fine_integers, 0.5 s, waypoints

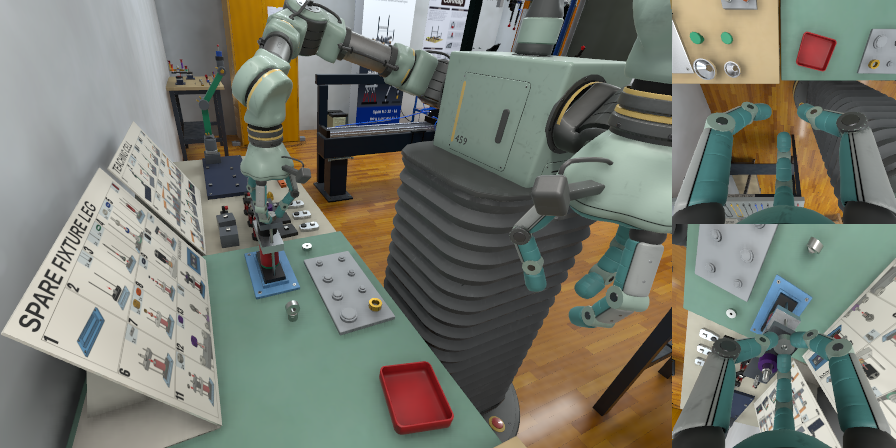R 523 -79 188, 0 -8 -100, 100 -1 0, 18, tips 0 -16 146, 14 8 145, -16 9 146. L 328 367 302, -1 -1 -100, 49 -87 0, 36, tips 0 26 146, 22 -13 147, -22 -13 147. Base. Camera 630 490 505, -35 -79 -51, -92 38 4
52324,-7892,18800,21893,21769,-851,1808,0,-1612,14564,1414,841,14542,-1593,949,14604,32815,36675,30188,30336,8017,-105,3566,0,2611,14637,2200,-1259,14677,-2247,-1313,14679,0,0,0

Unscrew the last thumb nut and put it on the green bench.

52312,-8013,20200,29261,9045,-362,2347,0,-1845,14586,1606,1012,14562,-1759,995,14621,32798,36678,30191,30333,8015,-98,3596,0,2607,14642,2237,-1270,14688,-2274,-1340,14690,0,-7,0
